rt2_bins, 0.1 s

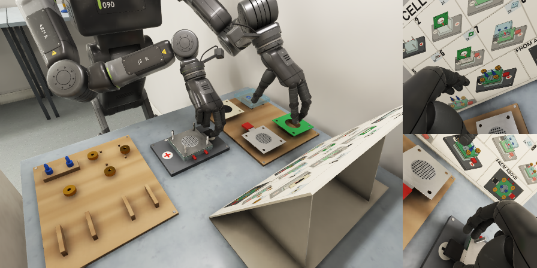R 486 63 51, 2 -4 -100, 100 2 1, 41, tips 15 19 124, 24 75 126, 6 75 125, -10 41 66, -21 39 60. L 607 171 144, 0 0 -100, -98 -20 0, 96, tips 15 12 123, 21 -106 124, 4 -106 125, -13 -107 122, -28 -104 102. Base. Camera 889 -249 446, -63 45 -64, 56 83 3

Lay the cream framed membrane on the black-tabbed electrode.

0 133 118 138 130 129 124 145 128 128 128 128 128 128 128 128 128 128 128 128 128 128 128 128 128 128 128 128 128 0 128 128 128 128 128 128 128 128 128 128 128 128 128 128 128 128 128 128
